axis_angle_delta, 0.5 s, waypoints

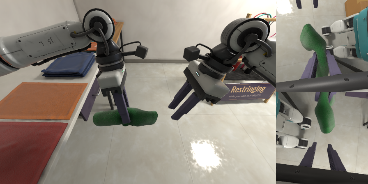R 373 -127 960, -8 34 -94, 100 0 -9, 37. L 353 39 964, -28 -17 -94, -96 -1 28, 28. Base. Head 0 46. Camera 150 0 1284, 70 0 -72, 0 -100 0

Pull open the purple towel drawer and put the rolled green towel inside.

right position: 0.0 0.0 0.0
left position: 0.0 0.0 0.0; rotation: -0.37 0.20 -0.91 0.1; gripper: 2.8
base: 1.7 0.0 0.0
head: 0.0 -0.1
